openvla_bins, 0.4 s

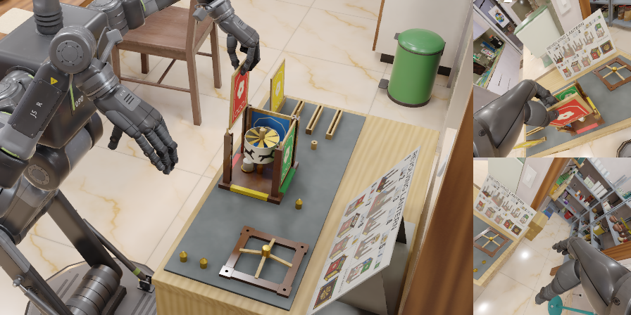R -168 -10 1179, -3 77 64, 94 25 -25, 96, tips 15 -12 123, 21 106 124, 4 106 125, -13 107 122, -28 104 102. L 12 -232 1719, -4 82 58, -95 -21 22, 1, tips 15 -39 125, 24 -54 126, 6 -55 125, -10 -42 57, -22 -41 52. Base. Camera 2119, 3 -77 -64

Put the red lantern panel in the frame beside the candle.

128 128 128 128 128 128 255 128 128 128 128 128 128 128 128 128 128 128 128 128 128 128 128 135 136 128 128 128 0 128 128 128 128 128 128 128 128 128 128 128 128 128 128 128 128 128 128
